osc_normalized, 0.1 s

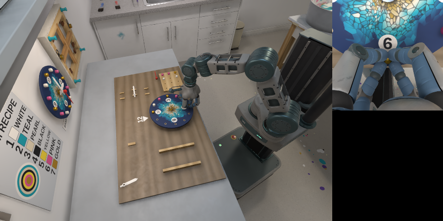R 383 -244 61, 0 -1 -100, -89 -46 0, 9, tips 0 -12 156, 13 0 156, 0 16 157, -16 0 156. Base. Camera 786 300 839, -27 -57 -77, -87 50 -6

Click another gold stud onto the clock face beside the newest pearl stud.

[-0.013, -0.005, 0.068, 0.000, 0.000, 0.000, 1.00, 0.000, -0.012, 0.006, 0.013, 0.000, 0.006, 0.000, 0.019, 0.006, -0.025, 0.000, 0.012, 0.000, 0.000, 0.000]
